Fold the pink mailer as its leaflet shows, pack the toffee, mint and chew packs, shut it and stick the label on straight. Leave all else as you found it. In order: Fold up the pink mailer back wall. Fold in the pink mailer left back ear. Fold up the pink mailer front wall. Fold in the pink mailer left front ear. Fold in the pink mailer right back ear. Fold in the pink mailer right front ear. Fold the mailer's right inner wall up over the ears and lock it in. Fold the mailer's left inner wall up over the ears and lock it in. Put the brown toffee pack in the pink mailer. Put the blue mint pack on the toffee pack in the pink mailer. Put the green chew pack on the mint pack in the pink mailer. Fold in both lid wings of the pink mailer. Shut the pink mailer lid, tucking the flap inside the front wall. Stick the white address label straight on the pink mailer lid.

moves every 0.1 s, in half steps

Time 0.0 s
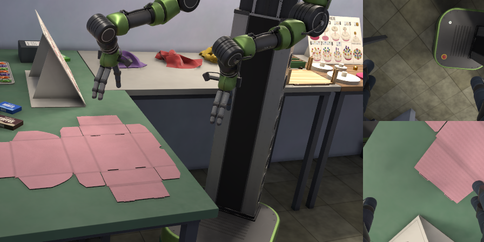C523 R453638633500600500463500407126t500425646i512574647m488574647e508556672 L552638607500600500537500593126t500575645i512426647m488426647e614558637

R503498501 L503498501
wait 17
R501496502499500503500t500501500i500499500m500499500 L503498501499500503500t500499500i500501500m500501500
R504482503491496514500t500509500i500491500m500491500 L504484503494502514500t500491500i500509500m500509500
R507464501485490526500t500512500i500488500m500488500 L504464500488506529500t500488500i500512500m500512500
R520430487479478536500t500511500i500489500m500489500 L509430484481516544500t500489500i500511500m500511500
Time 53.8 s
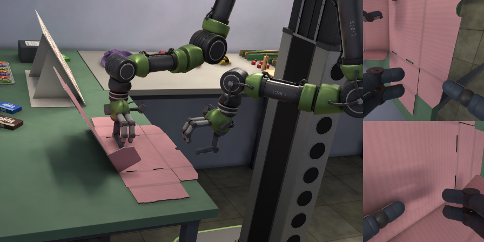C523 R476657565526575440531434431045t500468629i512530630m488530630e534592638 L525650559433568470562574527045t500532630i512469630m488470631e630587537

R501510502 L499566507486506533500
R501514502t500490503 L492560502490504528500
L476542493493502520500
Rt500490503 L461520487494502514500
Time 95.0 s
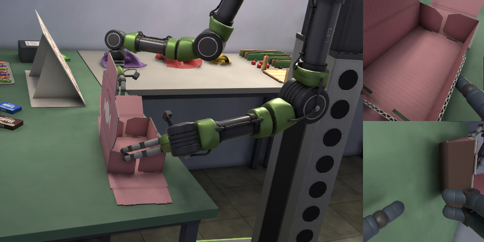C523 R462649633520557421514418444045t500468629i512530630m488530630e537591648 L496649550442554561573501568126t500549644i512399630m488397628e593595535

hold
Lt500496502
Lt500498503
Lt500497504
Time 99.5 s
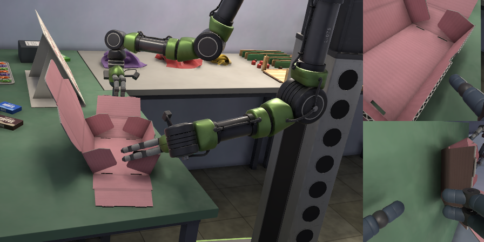C523 R462649633520557421514418444045t500468629i512530630m488530630e537591648 L496648550444554563575500566126t500544646i512404632m488398629e591595535

hold
Lt500524501i500514510m500520514
Lt500547492i500509506m500512508
Lt500546488i500498498m500502500
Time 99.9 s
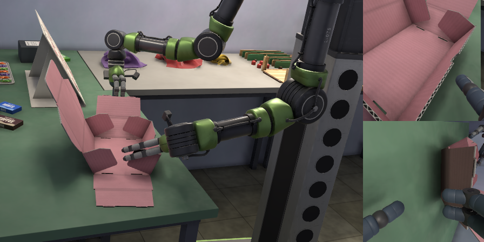C523 R462649633520557421514418444045t500468629i512530630m488530630e537591648 L496648549444554563575500566126t500564646i512411638m488409637e591595535

Lt500536483i500485490m500488491
Lt500520487i500486490
Lt500513491i500493495m500493495
Lt500506495
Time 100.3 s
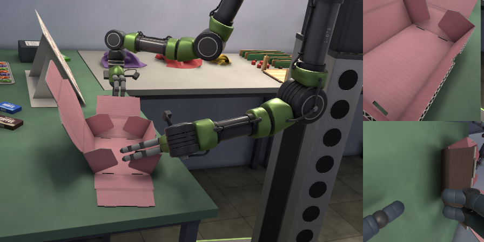C523 R462649633520557421514418444045t500468629i512530630m488530630e537591648 L496648549444554563575500566126t500600629i512398629m488398629e591595535

hold
hold
L499488485
L492476468
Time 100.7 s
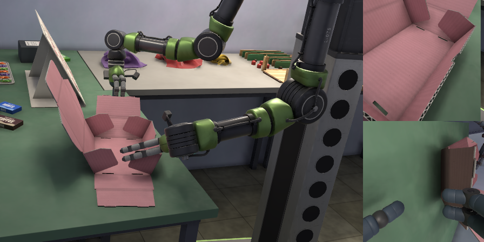C523 R462649633520557421514418444045t500468629i512530630m488530630e537591648 L496648549444554563575500566126t500603627i512398629m488397628e591595535

L468466445500496500500
L445466432500492500500
L450474445
L471486468
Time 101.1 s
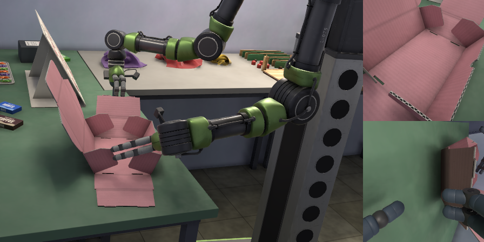C523 R462649633520557421514418444045t500468629i512530630m488530630e537591648 L490643540443554561573499569126t500602627i512398629m488397628e584595531

hold
hold
hold
hold
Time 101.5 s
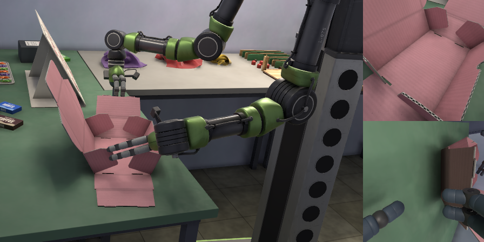C523 R462649633520557421514418444045t500468629i512530630m488530630e537591648 L488642538442554561572500569126t500602627i512398629m488397628e583595531

L471508513500506500500
L443514526500512500500
L439514530498514501500
L457510525498512501500
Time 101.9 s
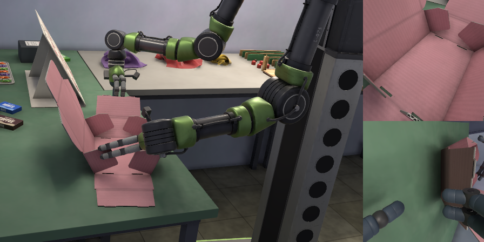C523 R462649633520557421514418444045t500468629i512530630m488530630e537591648 L482644541445554564576500565126t500602627i512398629m488397628e576594528

L479508516
L496508509
L514508504
L527506504
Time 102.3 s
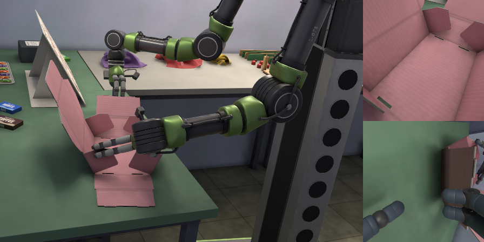C523 R462649633520557421514418444045t500468629i512530630m488530630e537591648 L479646544447554565578500563126t500602627i512398629m488397628e573593527

L535508506
L538508507
L538510507
L534512504
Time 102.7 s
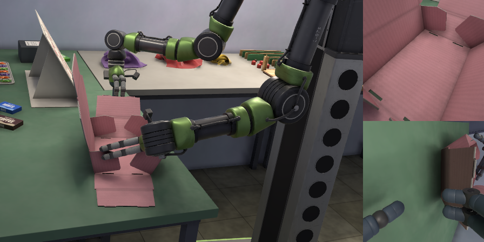C523 R462649633520557421514418444045t500468629i512530630m488530630e537591648 L485647545447554565578501563126t500602627i512396628m488397628e578594529

L524510503502500499500i500502501
hold
L505502502i500502501
hold
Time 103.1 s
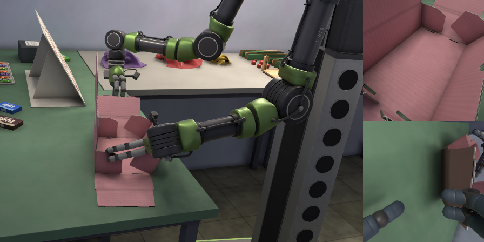C523 R462649633520557421514418444045t500468629i512530630m488530630e537591648 L488648545447554565578501563126t500602627i512399630m488397628e580595530

Li500499499
hold
Lt500485512i500498499
Lt500479514
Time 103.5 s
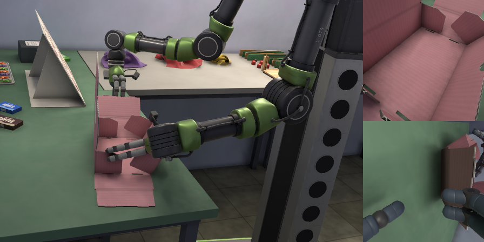C523 R462649633520557421514418444045t500468629i512530630m488530630e537591648 L488648545447554565578501563126t500600629i512399629m488397628e581595530

Lt500479513
Lt500484508
Lt500484506
Lt500481506
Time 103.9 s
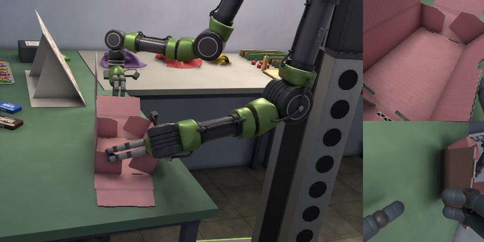C523 R462649633520557421514418444045t500468629i512530630m488530630e537591648 L488648545447554565578501563126t500576643i512396628m488397628e580595530

Lt500480505
Lt500482503
Lt500487501
Lt500493499
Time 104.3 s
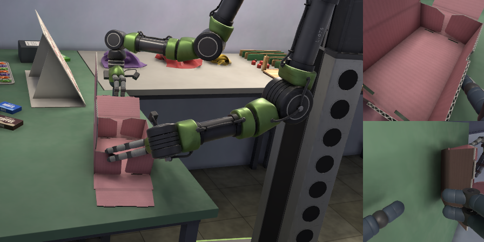C523 R462649633520557421514418444045t500468629i512530630m488530630e537591648 L488648545447554565578501563126t500556648i512396627m488397628e580595530

Lt500499497
hold
hold
Lt500497500
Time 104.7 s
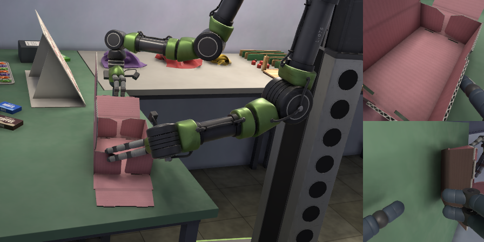C523 R462649633520557421514418444045t500468629i512530630m488530630e537591648 L488648545447554565578501563126t500556645i512396627m488397628e580595530

Lt500494500
Lt500485500
Lt500481500
Lt500482499
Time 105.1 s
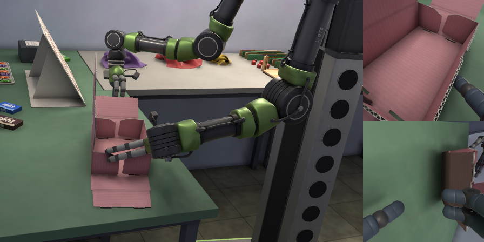C523 R462649633520557421514418444045t500468629i512530630m488530630e537591648 L488648545447554565578500563126t500544645i512396627m488397628e580595530

Lt500490500
Lt500502501
Lt500517501
Lt500523499
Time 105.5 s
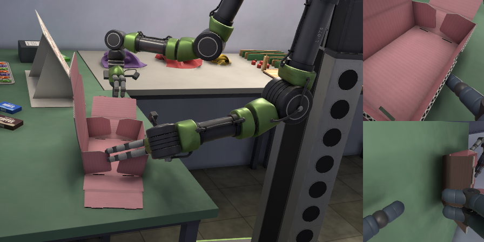C523 R462649633520557421514418444045t500468629i512530630m488530630e537591648 L488648545447554565578500563126t500541646i512397629m488397628e580594530

Lt500513499
Lt500501500
Lt500495500
Lt500495500
